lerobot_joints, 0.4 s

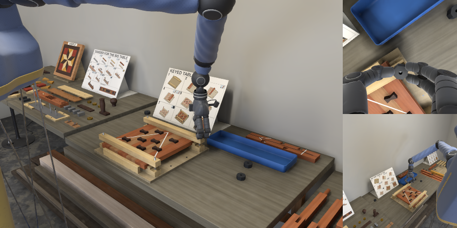R joints 67 82 -103 101 -56 -10 -102, 511 -674 88, 0 -1 -100, -88 -48 0, 24, tips 0 -24 157, 15 21 159, -15 25 160. Torso joints 900. Base. Camera -776 -993 724, 88 31 -37, 32 -95 -2
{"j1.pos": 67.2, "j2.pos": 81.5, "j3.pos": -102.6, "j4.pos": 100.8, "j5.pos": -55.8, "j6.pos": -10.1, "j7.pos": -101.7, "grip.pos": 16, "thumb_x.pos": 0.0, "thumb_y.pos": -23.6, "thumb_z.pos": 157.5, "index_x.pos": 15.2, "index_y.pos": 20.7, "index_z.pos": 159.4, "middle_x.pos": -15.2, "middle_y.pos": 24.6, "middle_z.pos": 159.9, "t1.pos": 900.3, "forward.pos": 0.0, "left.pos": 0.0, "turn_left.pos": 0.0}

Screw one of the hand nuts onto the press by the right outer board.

{"j1.pos": 63.9, "j2.pos": 81.5, "j3.pos": -98.8, "j4.pos": 100.6, "j5.pos": -56.5, "j6.pos": -10.3, "j7.pos": -58.8, "grip.pos": 6, "thumb_x.pos": 0.0, "thumb_y.pos": -7.7, "thumb_z.pos": 148.6, "index_x.pos": 15.2, "index_y.pos": 5.7, "index_z.pos": 152.4, "middle_x.pos": -15.2, "middle_y.pos": 7.7, "middle_z.pos": 152.0, "t1.pos": 900.4, "forward.pos": 0.0, "left.pos": 0.0, "turn_left.pos": 0.0}
